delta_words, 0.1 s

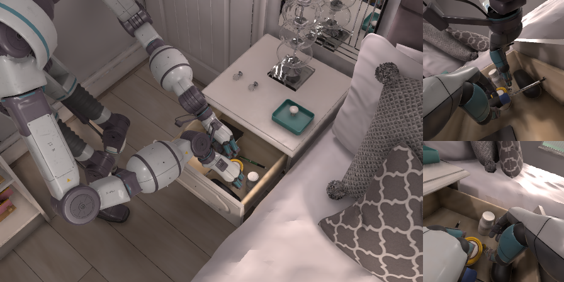R 35 1456 840, 11 97 23, 75 7 -66, 31, tips 22 32 153, 34 83 155, 9 84 155. L 15 1450 942, 20 97 -16, -77 26 59, 25, tips 21 -34 153, 33 -78 154, 9 -80 154. Base. Camera 2018, -2 82 57, 100 3 0

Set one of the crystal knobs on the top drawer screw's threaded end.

R near 1 tipaway 0 open 1t500500500i500500500m500500500 L left 2 near 2 tipaway 0 close 15t506461484i498516495m498517493 B500500500
